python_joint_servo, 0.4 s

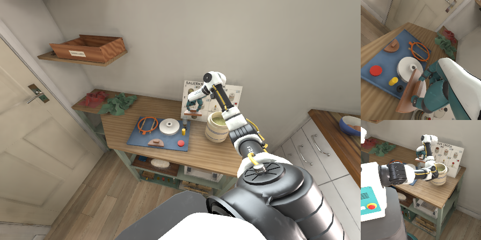R joints 32 43 83 71 -94 -48, 507 -419 1026, 0 0 -100, 62 78 0, 21, tips 15 22 124, 15 71 125, 6 45 63, -10 43 56, -22 41 51. Torso joints 431. Base. Head -32 46. Camera 62 -48 1535, 59 -36 -72, -53 -85 0
arm.servo_j([0.562, 0.750, 1.453, 1.232, -1.635, -0.841])
arm.gripper.move(0.021)
arm.move_thumb(0.015, 0.022, 0.124)
arm.move_index(0.015, 0.071, 0.125)
arm.move_middle(0.006, 0.045, 0.063)
arm.move_ring(-0.010, 0.043, 0.056)
arm.move_little(-0.022, 0.041, 0.051)
torso.move(0.431)
base.move(0.000, 0.000, 0.000)
head.move(-0.557, 0.804)

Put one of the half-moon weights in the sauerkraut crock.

arm.servo_j([0.406, 1.068, 1.373, 1.532, -1.496, -0.933])
arm.gripper.move(0.006)
arm.move_thumb(0.016, 0.040, 0.120)
arm.move_index(0.017, 0.053, 0.121)
arm.move_ring(-0.010, 0.044, 0.056)
arm.move_little(-0.021, 0.041, 0.052)
